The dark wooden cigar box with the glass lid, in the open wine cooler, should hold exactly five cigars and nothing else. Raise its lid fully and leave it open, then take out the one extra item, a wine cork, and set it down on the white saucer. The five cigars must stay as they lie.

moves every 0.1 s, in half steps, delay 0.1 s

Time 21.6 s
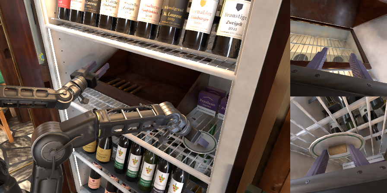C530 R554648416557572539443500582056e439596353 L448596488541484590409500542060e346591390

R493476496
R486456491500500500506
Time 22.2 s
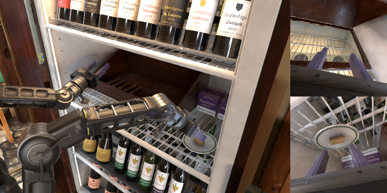C530 R548636411558571540443499582061e433594349 L449596488541483590409500542060e346591390

R431460453503500494500
R434462453504500496505
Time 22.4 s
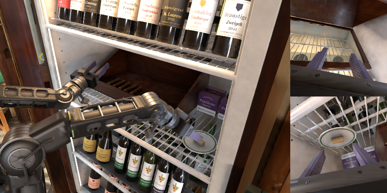C530 R540632406559569541443500582076e425593344 L448596488541483590409500541060e346591390

R445468459503500497500
R457478469
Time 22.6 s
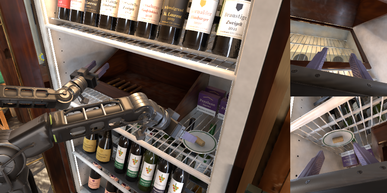C530 R534628401561567543443499582079e417592340 L448596488541483590409500541060e346591390

R476488484
R492496494500502500500
